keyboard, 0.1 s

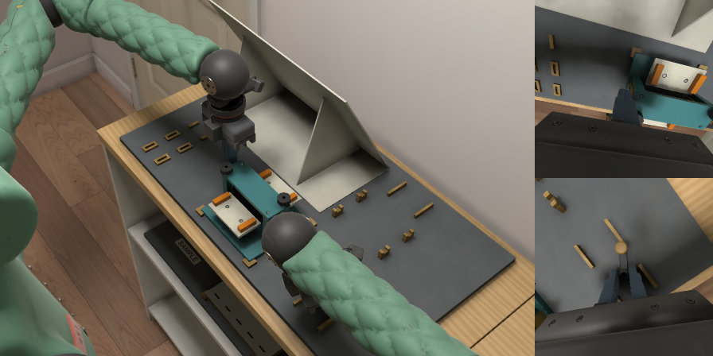R 97 1003 641, 33 94 7, 22 0 -98, 19. L -81 925 924, 0 100 0, 61 0 -79, 0. Camera 1033, -1 73 68, 100 1 0

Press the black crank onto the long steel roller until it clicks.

R> a1 r3 w1 i1 e1 j1 x19
